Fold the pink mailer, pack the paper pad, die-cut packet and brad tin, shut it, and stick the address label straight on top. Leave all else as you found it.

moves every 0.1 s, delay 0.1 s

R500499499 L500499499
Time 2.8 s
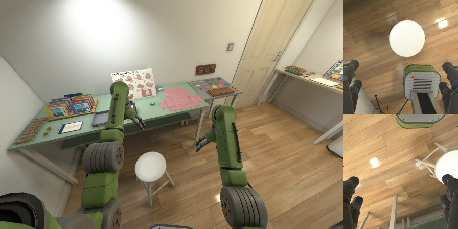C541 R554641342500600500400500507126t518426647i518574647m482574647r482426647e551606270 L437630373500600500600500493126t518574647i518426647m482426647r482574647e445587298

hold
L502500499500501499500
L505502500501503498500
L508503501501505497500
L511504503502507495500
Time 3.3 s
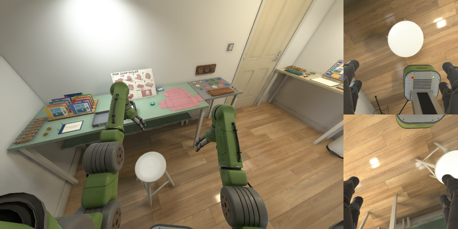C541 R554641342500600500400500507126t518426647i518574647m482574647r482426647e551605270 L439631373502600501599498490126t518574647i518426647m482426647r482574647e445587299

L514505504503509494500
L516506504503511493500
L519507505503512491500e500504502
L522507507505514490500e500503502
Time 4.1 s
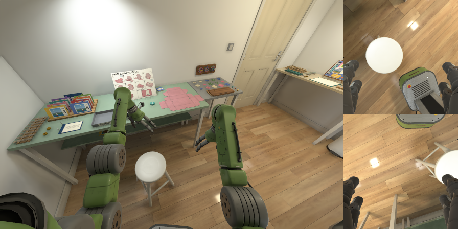C541 R553640342500600500400500507126t518426647i518574647m482574647r482426647e551605270 L456636379529595507585478452126t518574647i518426647m482426647r482574647e445591299

L532504509513519485500
L532503509515519485500e500511500
L533500510517519485500e500509500
L533498510520518485500e501511499
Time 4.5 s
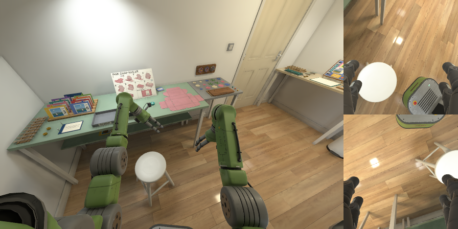C541 R554640342500600500400500507126t518426647i518574647m482574647r482426647e551605270 L471638384551585513562474426126t518574647i518426647m482426647r482574647e446596299

L532496511522518484500
L530493511524516484500
L528491512526514485500e500514499
Re500499502 L525490513528512486500e501514498
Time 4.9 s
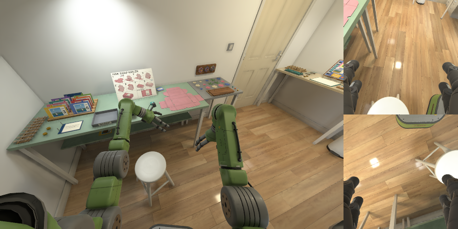C541 R553640342500600500400500507126t518426647i518574647m482574647r482426647e551605270 L485635390573565522536491407126t518574647i518426647m482426647r482574647e446602299

L522488513530510486500e501515498
Re500499501 L518487513531507487500e501517496
L513486514532503489500e501516495
L508487515532499490500e501516495
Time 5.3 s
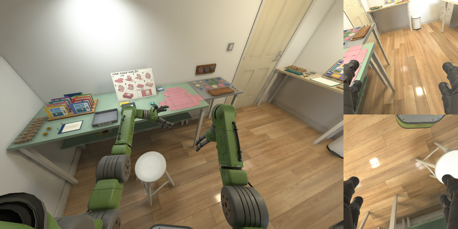C541 R553640342500600500400500507126t518426647i518574647m482574647r482426647e550605270 L495629396587537534524528407126t518574647i518426647m482426647r482574647e446608298

Re500500502 L503488515532496491500e501518495
L499489515532493494500e502518494
L498493517530488496500e504518493
Re500500502 L504499521524483498500e509520491
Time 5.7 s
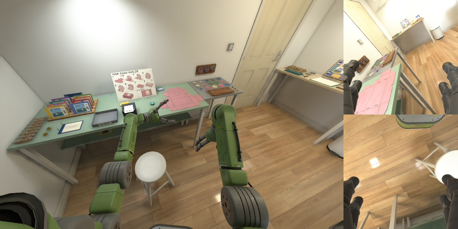C541 R553640342500600500400500507126t518426647i518574647m482574647r482426647e551604270 L496623404586508550535563431126t518574647i518426647m482426647r482574647e447615295

L511506521515479499500
L514511518509478501500
L513515513506478503500
L510514509504477503500
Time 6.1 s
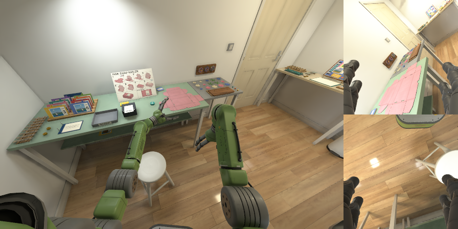C541 R553640342500600500400500507126t518426647i518574647m482574647r482426647e550605270 L499626413568495573551575458126t518574647i518426647m482426647r482574647e452623291

L506515505502477503500
L503513501501478503500
L500513496500478503500
L498513492500479503500
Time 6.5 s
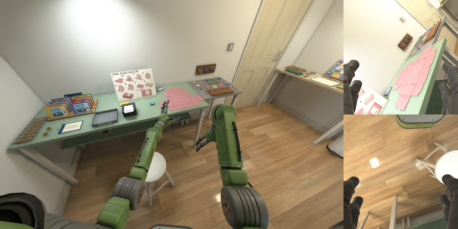C541 R553640342500600500400500507126t518426647i518574647m482574647r482426647e550605270 L500633416541495591558578478126t518574647i518426647m482426647r482574647e458628285

L495512488499479503500
L488510486498479501500
Re500499501 L474504489497477496500e505508490
L453499497495475488500e502505498
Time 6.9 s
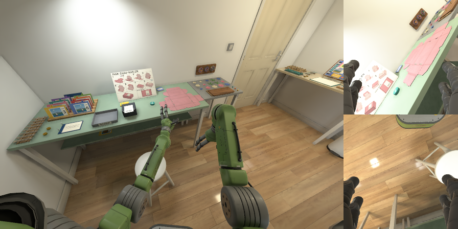C541 R553640342500600500400500507126t518426647i518574647m482574647r482426647e550605270 L495638412511498599560580495126t518574647i518426647m482426647r482574647e462633278

L436497503492473480500e498499506
L431501504489473476500e497496510
L438507500487476475500e496496512
L450513495486480475500e495496511
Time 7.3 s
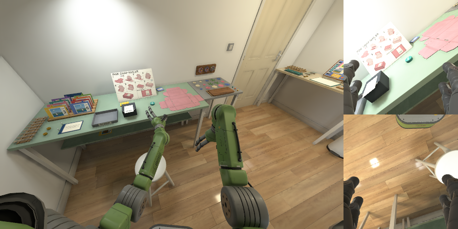C541 R553640342500600500400500507126t518426647i518574647m482574647r482426647e550605270 L468639413475514596579560512126t518574647i518426647m482426647r482574647e461634278

L463515492485484476500e495495511
L475515490485488477500e495494511
Re500499501 L485515488485492478500e495496510
L493513488486494479500e495495509
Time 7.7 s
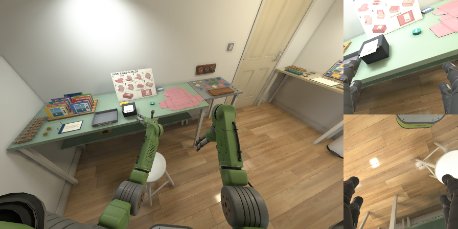C541 R553640342500600500400500507126t518426647i518574647m482574647r482426647e550605270 L454647409467544583592533519126t518574647i518426647m482426647r482574647e459632282

L500511488487497481500e495495509
L504509489488499483500e496496508
L507505489490500484500e496496507
L509502490491501486500e496496507
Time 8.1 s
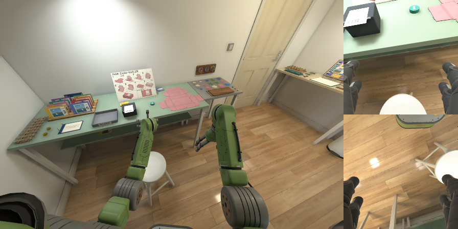C541 R553640342500600500400500507126t518426647i518574647m482574647r482426647e550605270 L455653404479566572598510519126t518574647i518426647m482426647r482574647e457631285

L509501491492502488500e497497506
L508500492494502490500e497498505
L507499493496502492500e498498503
L506498495497502494500e498498502
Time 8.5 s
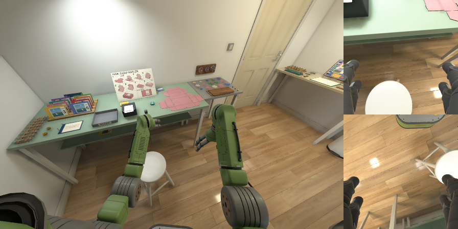C541 R553640342500600500400500507126t518426647i518574647m482574647r482426647e550605270 L459654400493576565599496516126t518574647i518426647m482426647r482574647e455630286

L504498496498501496500e499498503
Le500499502
hold
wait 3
L500499498
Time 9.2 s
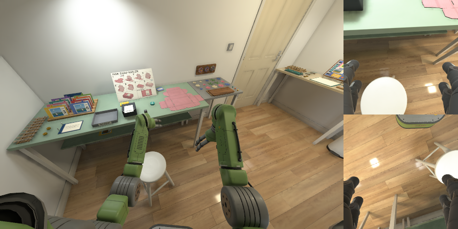C541 R553640342500600500400500507126t518426647i518574647m482574647r482426647e550605270 L460654399497577563599491515126t518574647i518426647m482426647r482574647e455630287

L500498498
hold
hold
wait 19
R498504509505503499500t500505500i500495500m500495500r500505500 Lt500495500i500505500m500505500r500495500
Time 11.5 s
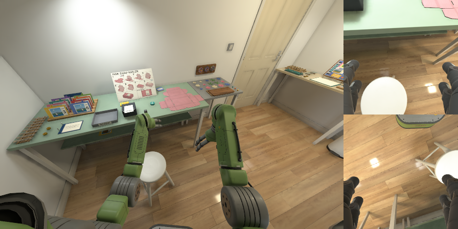C541 R553640342500600500400500507126t518426647i518574647m482574647r482426647e550605270 L460653399497577563599491515126t518574647i518426647m482426647r482574647e455630286

R496509520510507498500t500510500i500490500m500490500r500510500 L500500499499501500500t500489500i500511500m500511500r500489500
R493515534516512498500t500511500i500489500m500489500r500511500 Lt500489500i500512500m500512500r500488500
R491519545522516498500t500509500i500489500m500489500r500511500e494538509 L500499500500500500500t500491500i500510500m500510500r500490500e500498502
R489522550525517498500t500507500i500489500m500489500r500511500e496517501 Lt500494500i500504500m500504500r500496500e500501501
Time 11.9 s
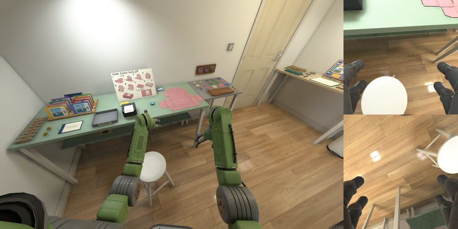C541 R552644351503599513401501517112t518436647i518564647m482564647r482436647e549615274 L460654399498578562599492514111t518564647i518437647m482437647r482563647e455629287

R489521549526516500500t500505500i500489500m500489500r500511500 Lt500500501i500505501m500505501r500495501
R490516539522513501500t500505500i500491500m500491500r500509500 L500499498t500489502i500525501m500525501r500475501
R494511527516509501500t500506500i500496500m500496500r500504500 Lt500501499i500501499m500501499r500499499
R497505514509505501500t500508500i500497500m500497500r500503500 Lt500496500i500505500m500505500r500495500
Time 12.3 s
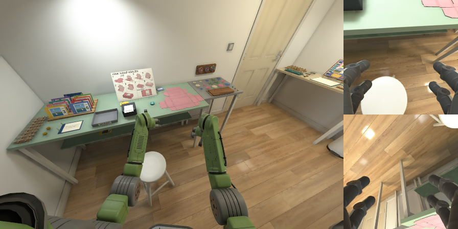C541 R548652372511590542408493538091t518444647i518551647m482551647r482449647e547624274 L461653399498578563599491514093t518557648i518448648m482448648r482552648e455629287

Ri500486499m500486499r500514499 Lt500504499i500488499m500488499r500512499
Rt500498500i500499500m500499500r500501500 Lt500502499r500508499
Rt500501500 Li500493499m500493499
hold
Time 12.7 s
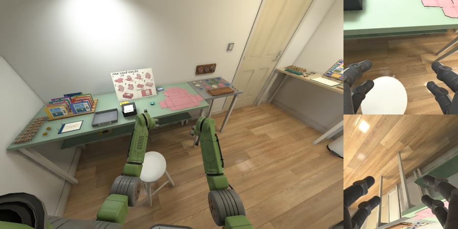C541 R547653376512587548410489541076t518450647i518542647m482542647r482458647e546626273 L461653399498578563599491514096t518557647i518445647m482445647r482555647e455629287

hold
hold
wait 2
R500497498 L500497499
R500491498e500492500 L500491499e500491502
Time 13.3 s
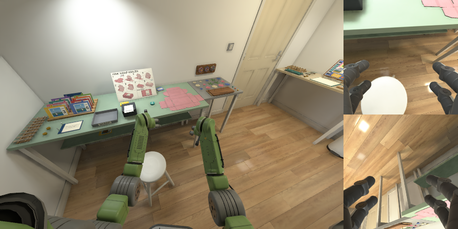C541 R547653376512587548410489541080t518452647i518548647m482548647r482452647e546626273 L461653399498578563599491514100t518558647i518442647m482442647r482558647e455629287

R500483499e500483500 L500482499e500482501
R501476499e500477501 L500475499e500477502
R501473498e500477502 L500473498e500476503
R500473499e500477502 L500474499e500477502
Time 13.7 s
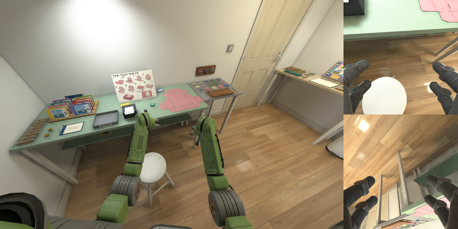C541 R547653376512587549410489541080t518452647i518548647m482548647r482452647e546626273 L461652399498578563599491514100t518558647i518442647m482442647r482558647e455629287

R500476500e500477502 L500477499e500477502
R500479499e500478501 L500479499e500478501
R500483499e500480500 L500483499e500479500
R500490499e500487499 L501491499e500486500
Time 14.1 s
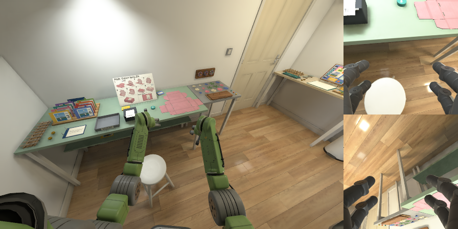C541 R547652376512587548410489541080t518452647i518548647m482548647r482452647e546626273 L461652399498578563599491514100t518558647i518442647m482442647r482558647e455629287

hold
hold
L500498499
hold
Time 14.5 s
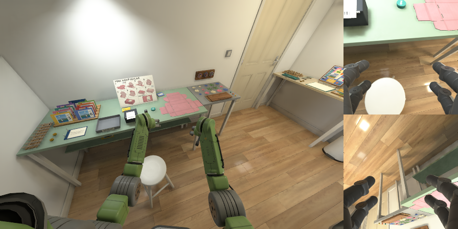C541 R547654376512587548410489541080t518452647i518548647m482548647r482452647e546626273 L461654399498578563599491514100t518558647i518442647m482442647r482558647e455629287

hold
B502498501
B506494503
B512489506
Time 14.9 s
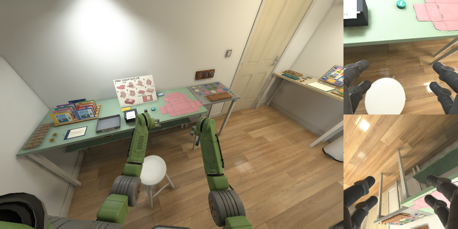C541 R548653376512587549410489541080t518452647i518548647m482548647r482452647e546626273 L461653399498578563599491514100t518558647i518442647m482442647r482558647e455629287

B518484508
B524478511
B529473514
B534469516
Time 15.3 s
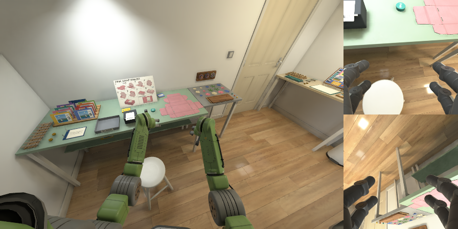C540 R548653376512587549410490541080t518452647i518548647m482548647r482452647e547626274 L461653400498578563599491514100t518558647i518442647m482442647r482558647e456629288

L501499499 B538466518
B542462520
B545459521
B548457522
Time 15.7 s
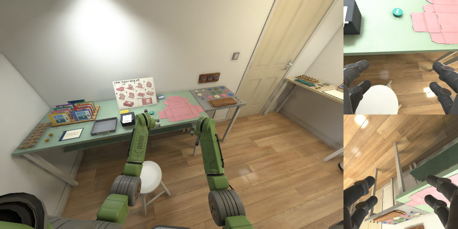C541 R548653376512587549410489541080t518452647i518548647m482548647r482452647e546626274 L461653399498578563599491514100t518558647i518442647m482442647r482558647e455629287

B551455524
B553453525
B553452525
B553452525
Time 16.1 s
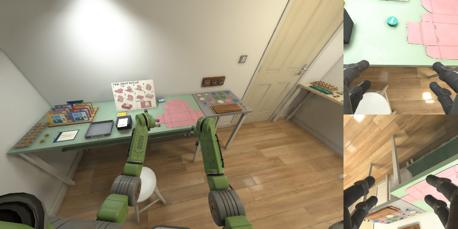C541 R548653376512587549410489541080t518452647i518548647m482548647r482452647e546626274 L461653399498578563599491514100t518558647i518442647m482442647r482558647e455629287

B553452525
B553453525
B551454524
B549456523
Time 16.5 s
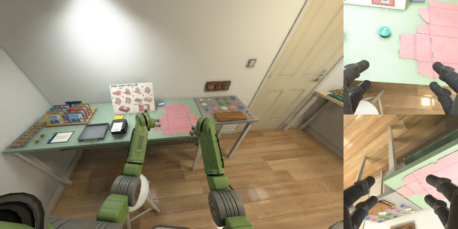C541 R547653376512587549410489541080t518452647i518548647m482548647r482452647e546626273 L461653399498578563599492514100t518558647i518442647m482442647r482558647e454629287

B546459521
B542462520
B538466518
B534470516
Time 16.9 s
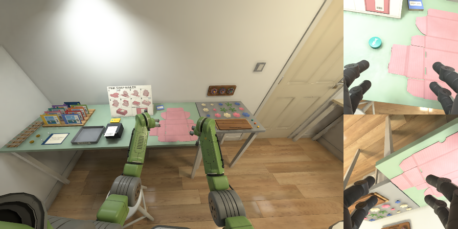C541 R547654375512587548410489541080t518452647i518548647m482548647r482452647e545626272 L460653399498578563599492514100t518558647i518442647m482442647r482558647e454629286

B529473514
B524478512
B518483509
B513488506
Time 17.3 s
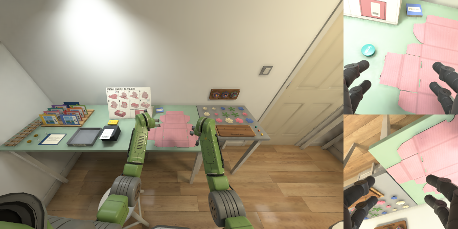C541 R547654375512587548410489541080t518452647i518548647m482548647r482452647e545626272 L460653398498578563599492514100t518558647i518442647m482442647r482558647e454629286

B507493503
B505497502
B511496504
B523492509
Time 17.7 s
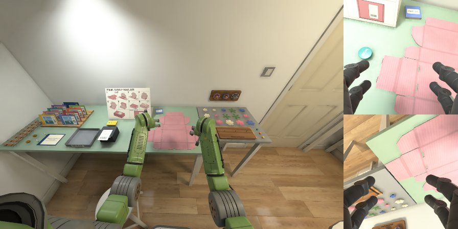C541 R547653375512587548410489541080t518452647i518548647m482548647r482452647e545626272 L460653399498578563599492514100t518558647i518442647m482442647r482558647e454629286

B534487513
B541484515
B543484516
B538486514
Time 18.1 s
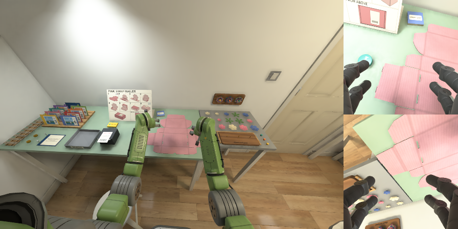C540 R548653377512586549410489541080t518452647i518548647m482548647r482452647e547626275 L461653400498578563599491514100t518558647i518442647m482442647r482558647e456629288

B529489511
B517494507
hold
hold
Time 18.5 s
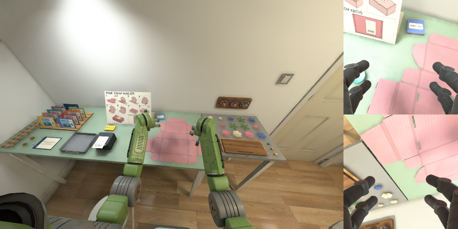C541 R547654374512587548410489541080t518452647i518548647m482548647r482452647e545626270 L460653397498578562599492514100t518558647i518442647m482442647r482558647e454629283

hold
hold
hold
hold
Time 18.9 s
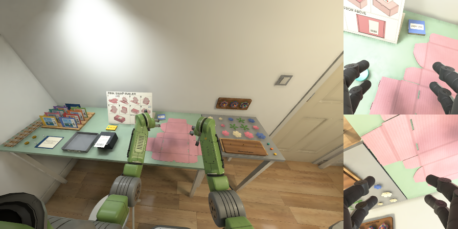C540 R548653376512586549410489541080t518452647i518548647m482548647r482452647e547626274 L461653399498578563599491514100t518558647i518442647m482442647r482558647e455629288

hold
hold
hold
hold
